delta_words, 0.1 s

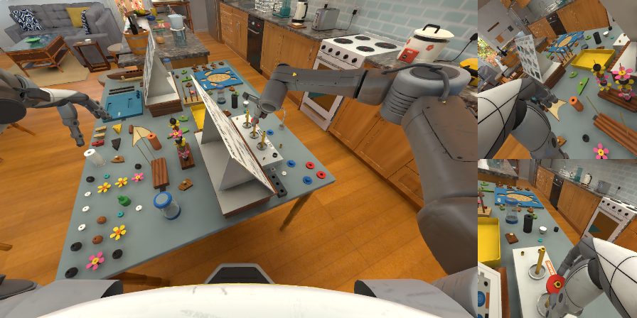R 75 462 617, -29 95 10, 34 0 94, 19, tips 16 25 122, 17 74 123, 7 47 73, -11 44 65. L -436 312 381, 0 100 0, 0 0 -100, 104, tips 9 10 133, 25 -112 135, 7 -113 135, -11 -113 131. Base. Head 0 50. Camera 594, 0 77 64, 100 0 0

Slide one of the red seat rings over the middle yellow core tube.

R right 1 down 23 close 15t500504500i500497499m500500500r500500500 L right 0 tipaway 0 B500500500
